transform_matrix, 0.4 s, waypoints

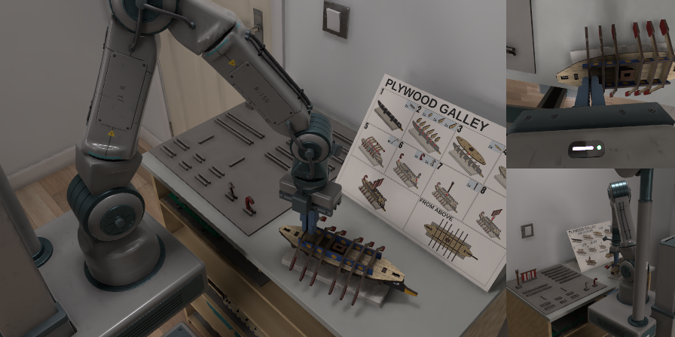R 361 -232 105, 0 -1 -100, 26 -97 1, 3. Base. Camera -158 -674 840, 50 58 -65, 73 -68 -5
matrix: 0.967 0.255 0.004 0.361 0.255 -0.967 -0.008 -0.232 0.002 0.008 -1.000 0.105; gripper: 0.003
base: 0.000 0.000 0.000

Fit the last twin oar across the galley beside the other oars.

matrix: 0.966 0.258 0.005 0.362 0.258 -0.966 -0.012 -0.232 0.002 0.013 -1.000 0.100; gripper: 0.000
base: 0.000 0.000 -0.001
